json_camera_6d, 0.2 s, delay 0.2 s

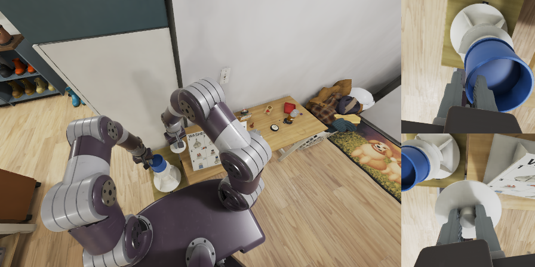R -126 62 739, -1 57 82, 80 -48 34, 21. L -313 176 809, 0 56 83, 93 -31 21, 18. Base. Camera 949, 0 -57 -82
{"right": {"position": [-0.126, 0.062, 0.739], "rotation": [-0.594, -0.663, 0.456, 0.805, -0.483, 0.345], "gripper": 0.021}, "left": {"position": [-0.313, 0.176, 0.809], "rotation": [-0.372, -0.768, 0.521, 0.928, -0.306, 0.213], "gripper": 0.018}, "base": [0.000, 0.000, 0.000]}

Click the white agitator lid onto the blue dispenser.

{"right": {"position": [-0.126, 0.062, 0.739], "rotation": [-0.594, -0.663, 0.455, 0.805, -0.484, 0.345], "gripper": 0.015}, "left": {"position": [-0.293, 0.153, 0.792], "rotation": [-0.373, -0.768, 0.521, 0.928, -0.306, 0.213], "gripper": 0.018}, "base": [0.000, 0.000, 0.000]}
